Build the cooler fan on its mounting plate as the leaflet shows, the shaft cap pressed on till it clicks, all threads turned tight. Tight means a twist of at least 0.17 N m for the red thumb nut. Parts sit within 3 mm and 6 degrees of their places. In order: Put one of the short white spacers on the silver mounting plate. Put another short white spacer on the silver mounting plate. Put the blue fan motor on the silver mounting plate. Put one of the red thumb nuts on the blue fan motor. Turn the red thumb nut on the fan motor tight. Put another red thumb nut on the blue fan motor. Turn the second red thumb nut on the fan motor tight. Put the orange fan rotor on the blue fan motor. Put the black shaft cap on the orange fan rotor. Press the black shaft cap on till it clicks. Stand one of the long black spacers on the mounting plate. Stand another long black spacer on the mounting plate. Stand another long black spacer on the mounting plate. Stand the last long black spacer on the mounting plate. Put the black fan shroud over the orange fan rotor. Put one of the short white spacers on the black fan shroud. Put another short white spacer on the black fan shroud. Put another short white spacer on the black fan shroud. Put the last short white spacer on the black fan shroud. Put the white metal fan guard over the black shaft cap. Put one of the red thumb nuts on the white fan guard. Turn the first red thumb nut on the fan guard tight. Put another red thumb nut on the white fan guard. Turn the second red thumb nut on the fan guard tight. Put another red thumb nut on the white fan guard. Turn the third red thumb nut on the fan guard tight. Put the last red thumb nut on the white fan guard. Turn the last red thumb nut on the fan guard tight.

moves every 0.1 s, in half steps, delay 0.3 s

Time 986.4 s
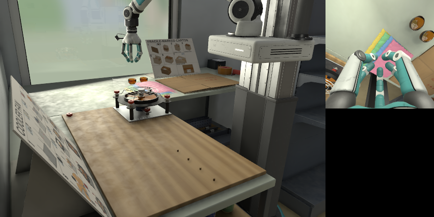C519 R457554629500600500597500525029t500478647i521493646m514518647r487519646l479493647e527436579

hold
hold
hold
R497500488500496500500t500497500i503500500m501502500r498501500l497499500
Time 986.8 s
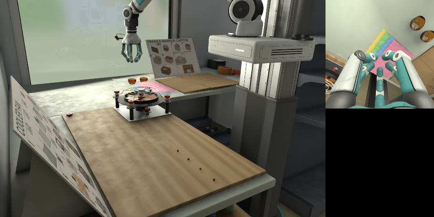C519 R457555629500600500597500525029t500478647i521493646m514518647r487519646l479493647e527437580

R491502475500490500500i503499500m501503500r498502500
R480506456500480500500t500497500
R471506437501472502500
R465510424501466502500
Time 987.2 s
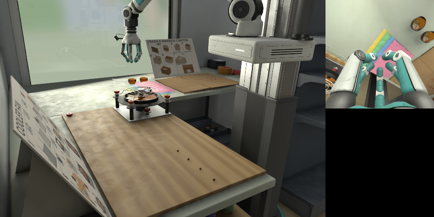C519 R456555626500600500596500528032t500476647i523493646m514519646r486519646l477493647e527437579

R464510419501462502500
R461512415501462502500
R459512416501462502500
R461512415498462501500
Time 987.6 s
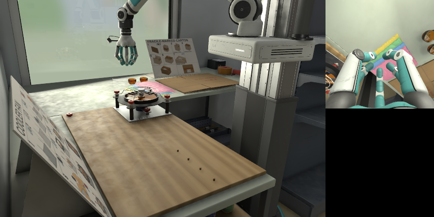C519 R448557612499600500586500550035t500474647i524492646m515521647r485520646l476492647e523436572

R461510417498462501500
R462510417501462502500
R462512417501462502500
R461512415501462502500
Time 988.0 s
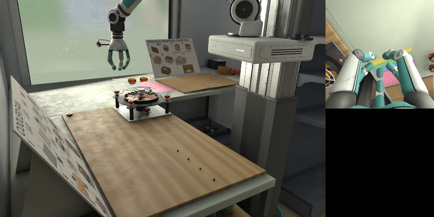C519 R439560594499600500569501573035t500474647i524492646m515521647r485520646l476492647e518438564

R461512415501462502500
R462512417501462502500
R462512417499462502500
R462512417499462502500
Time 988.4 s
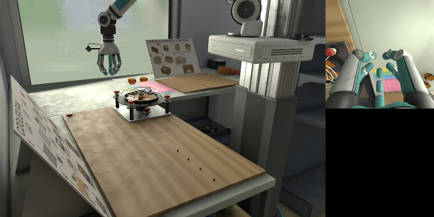C519 R430563575498600500546501589035t500474647i524492646m515521647r485520646l476492647e513442556

R462512417501462502500
R460512418501462502500
R460510418501462502500
R462512417501462502500
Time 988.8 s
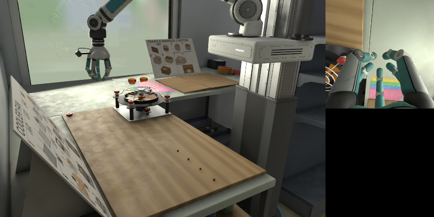C519 R422567558497600500519501598035t500474647i524492646m515521647r485520646l476492647e508447548

R462512417501462502500
R460512418501462502500
R460512418501464502500
R462512417501464502500
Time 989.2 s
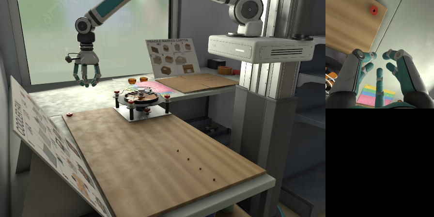C519 R414569542497600500494500600035t500474647i524492646m515521647r485520646l476492647e505453541

R463514421501464504500
R468516434501468504500
R477518450501476502500
R488518472500486500500
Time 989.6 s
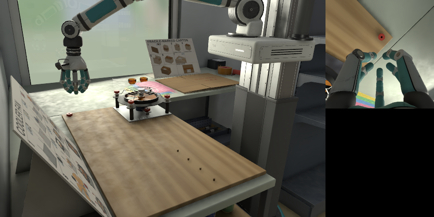C519 R404573522496600500464499593035t500474647i524492646m515521647r485520646l476492647e500468531

R498516492
R501510502
hold
R502500501
